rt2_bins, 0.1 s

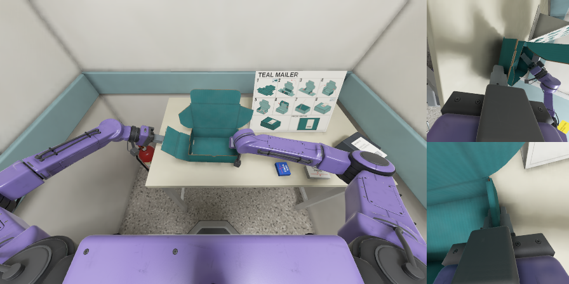R 519 -118 24, 53 -2 -85, -4 -100 0, 14. L 509 219 67, 20 -79 -59, -2 -60 80, 0. Base. Head 0 55. Camera 118 1 611, 58 0 -82, 0 -100 0

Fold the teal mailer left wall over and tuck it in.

0 128 128 128 128 128 128 227 128 125 128 133 127 129 206 128 128 128 128 128
